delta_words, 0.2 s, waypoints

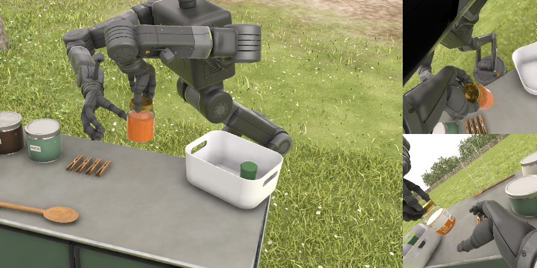R -207 638 1176, 78 35 -51, -55 -1 -84, 88, tips 15 -5 125, 21 98 125, 4 98 125, -13 99 121, -27 99 105. L -117 538 1120, 0 100 1, -24 1 -97, 52, tips 14 -11 124, 21 -77 126, 4 -80 125, -12 -74 122, -28 -83 110. Camera 732, 3 49 87, 100 -6 0

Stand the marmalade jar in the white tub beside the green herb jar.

R right 0 tipaway 0 close 1t500500500i500500500m500500500r500500500l500500500 L right 21 up 20 near 5 ccw 17 close 16t503463491i499518496m501513497r501505498l500500500
